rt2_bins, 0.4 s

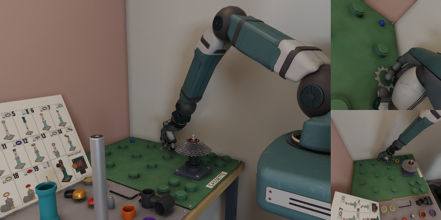R 645 -258 3, 0 0 -100, 91 -42 0, 9, tips 17 30 106, 18 64 107, 6 44 74. Base. Camera 4 632 405, 58 -79 -20, -81 -59 -1

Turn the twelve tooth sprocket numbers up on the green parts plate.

0 128 127 120 128 128 128 230 128 128 128 128 128 128 128 128 128 128 128 128
